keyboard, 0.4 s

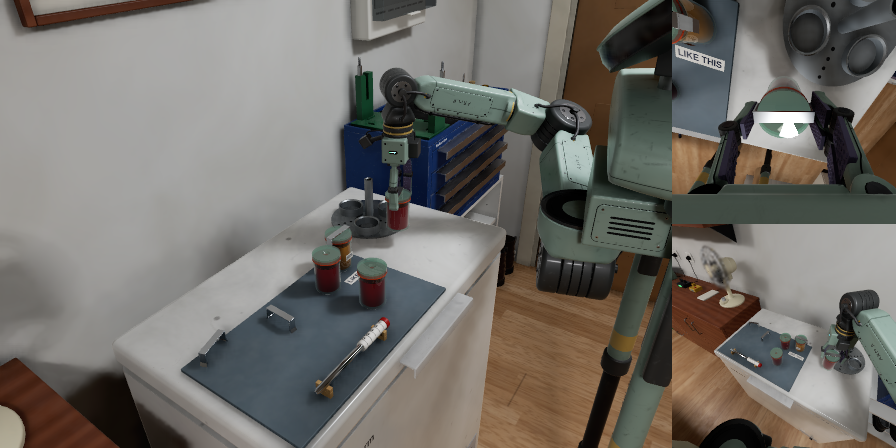R 110 531 1045, 0 100 -1, 33 1 94, 63. Base. Camera 659, -3 50 87, 100 6 0

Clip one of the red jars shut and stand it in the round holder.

> a2 f1 w93 e12 x10
